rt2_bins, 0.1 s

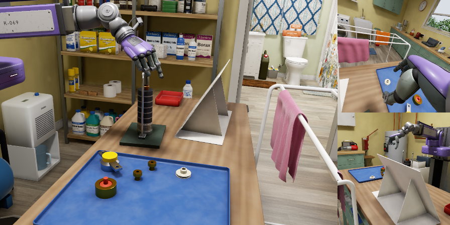R 689 75 291, 34 19 -92, 71 -69 12, 38, tips 15 8 122, 15 87 122, 7 37 87, -9 31 78, -19 32 71. Base. Camera 908 -838 503, -17 92 -34, 98 19 5

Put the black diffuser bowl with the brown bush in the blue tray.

0 121 143 132 133 126 115 150 128 128 128 128 128 128 128 128 128 128 128 128 128 128 128 128 128 128
